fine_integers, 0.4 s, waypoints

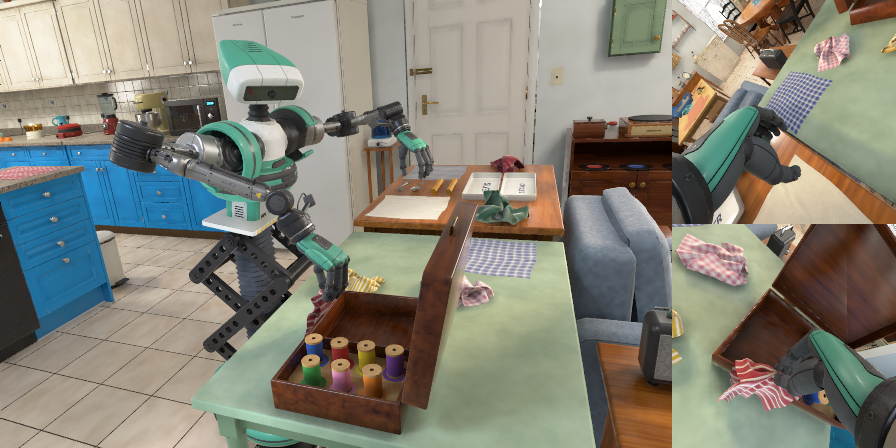R 443 -444 109, -8 0 -100, 100 -1 -8, 0, tips 14 35 125, 21 50 126, 4 50 127, -12 47 121, -28 49 109. L 477 220 210, 0 0 -100, -87 50 0, 60, tips 15 -9 125, 21 -84 125, 4 -84 125, -12 -84 122, -28 -87 109. Base. Camera 812 -1269 564, -37 87 -32, 93 36 -9
44264,-44433,10891,-21858,-21720,855,11,1373,3472,12503,2148,5003,12558,449,4962,12653,-1243,4668,12120,-2799,4856,10937,47698,21992,21028,15699,-27201,-72,5982,1497,-938,12464,2144,-8411,12535,372,-8430,12541,-1233,-8444,12178,-2765,-8690,10918,0,0,0

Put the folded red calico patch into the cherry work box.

45665,-44424,10580,-21835,-21722,943,55,1646,4905,12106,2038,4223,12262,475,4380,12360,-1248,4748,12112,-2789,4853,10937,47682,22016,21019,15693,-27195,-67,5960,1505,-948,12466,2140,-8431,12535,375,-8449,12544,-1230,-8463,12179,-2752,-8719,10922,-5,-6,1
